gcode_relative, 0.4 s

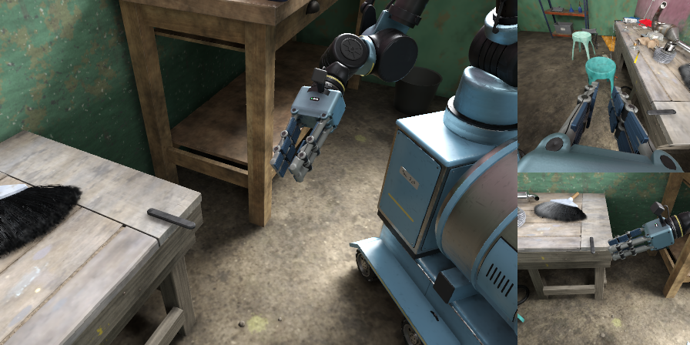R 79 641 754, -59 66 -46, 79 60 -14, 27. Camera -454 874 1195, 74 -24 -62, -31 -95 0

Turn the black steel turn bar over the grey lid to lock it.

G91 G1 X50.2 Y65.3 Z-43.7 A-0.5 B-3.8 C-8.4 S0.0
